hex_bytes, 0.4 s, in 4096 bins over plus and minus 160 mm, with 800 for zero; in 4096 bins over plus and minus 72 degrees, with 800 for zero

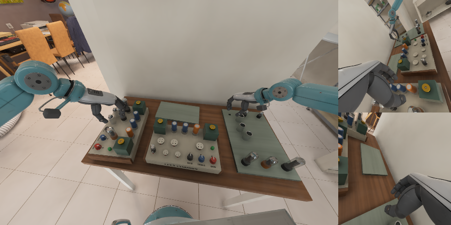R 335 428 417, -2 100 0, -47 -1 88, 33, tips 15 23 124, 21 71 126, 4 71 125. L -216 337 294, -1 100 0, -85 0 -53, 45, tips 15 -17 124, 21 -77 125, 4 -77 125. Base. Head -6 47. Camera 551, 0 73 69, 100 0 0

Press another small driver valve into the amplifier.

5347EF8A28037F29C9A6780080080080080080080080080080080080080080080088B800800800800800800800800800800800800800800
